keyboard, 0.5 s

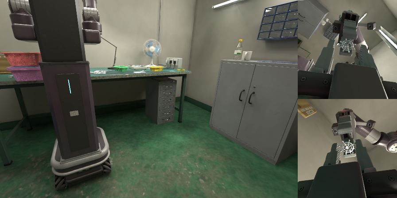R -746 -137 1359, -89 0 -45, 39 -50 -77, 34. L -772 -137 1344, 89 0 45, -24 -86 46, 50. Base. Camera 963, 1 32 95, 100 -2 0

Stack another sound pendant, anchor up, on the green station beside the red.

R> x6 L> d9 f1 w5
